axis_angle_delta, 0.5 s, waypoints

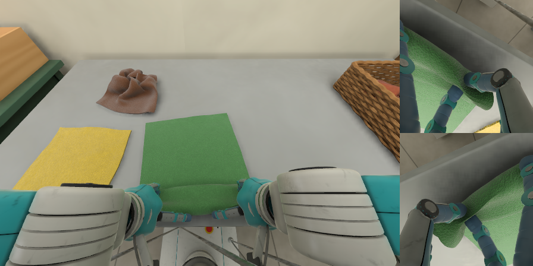R 214 -104 36, 22 5 -97, 89 39 22, 2, tips 0 -9 120, 75 0 122, 0 6 118, -75 0 122. L 202 106 35, 23 -2 -97, -93 28 -22, 4, tips 0 5 119, 84 0 119, 0 -12 120, -80 0 120. Base. Head 0 54. Camera 148 0 395, 58 0 -81, 0 -100 0

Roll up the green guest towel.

right position: -1.0 -0.2 1.4; rotation: -0.37 0.91 -0.18 9.9; gripper: 0.0; thumb: 0.0 1.7 -1.2; index: 0.0 0.0 0.0; middle: 0.0 -2.3 -1.7; ring: 0.0 0.0 0.0
left position: -0.8 -0.3 1.4; rotation: 0.29 0.96 0.01 9.8; gripper: 0.0; thumb: 0.0 -1.6 -1.1; index: 0.1 0.0 0.0; middle: 0.0 2.8 -2.1; ring: -0.4 0.0 -0.3
base: 0.0 0.0 0.0
